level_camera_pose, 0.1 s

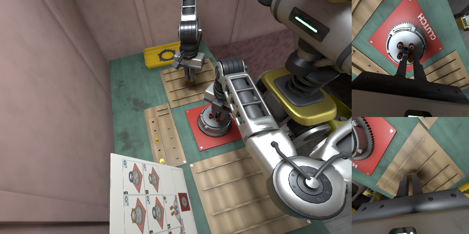R 15 507 531, 0 100 0, -93 0 37, 11. L 112 506 328, 0 100 0, 80 0 -60, 18. Base. Camera 599, -8 84 54, 100 9 0
R504627383500600500407500537011 L528626332500600500580500440018 B500500500

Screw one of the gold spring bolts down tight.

R504627383500600500407500537000 L528626332500600500580500440000
